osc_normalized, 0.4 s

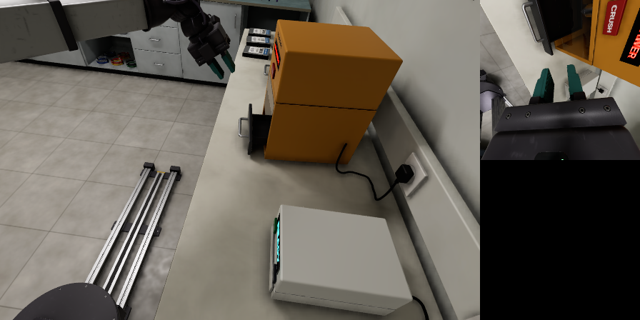R 560 -533 1129, 6 -57 -82, 8 -81 58, 26. Camera -90 -631 1441, 70 4 -71, 12 -99 7

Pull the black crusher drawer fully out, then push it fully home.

[-0.001, 0.000, -0.254, 0.009, 0.001, 0.000, 0.44]
